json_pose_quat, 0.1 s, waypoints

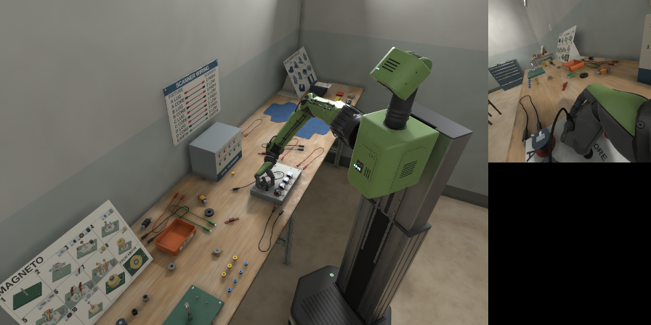R 255 -406 45, 6 74 -67, 100 -9 -1, 1, tips 19 35 105, 19 57 107, 7 44 63, -10 42 56. Base. Camera 794 569 1059, -32 -73 -61, -91 41 -1
{"arm": {"position": [0.255, -0.406, 0.045], "rotation": [0.279, -0.676, -0.613, -0.299], "gripper": 0.001, "thumb": [0.019, 0.035, 0.105], "index": [0.019, 0.057, 0.107], "middle": [0.007, 0.044, 0.063], "ring": [-0.010, 0.042, 0.056]}, "base": [0.000, 0.000, 0.000]}

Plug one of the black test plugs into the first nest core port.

{"arm": {"position": [0.253, -0.407, 0.046], "rotation": [0.281, -0.676, -0.613, -0.297], "gripper": 0.000, "thumb": [0.019, 0.039, 0.103], "index": [0.019, 0.051, 0.105], "ring": [-0.010, 0.041, 0.056]}}
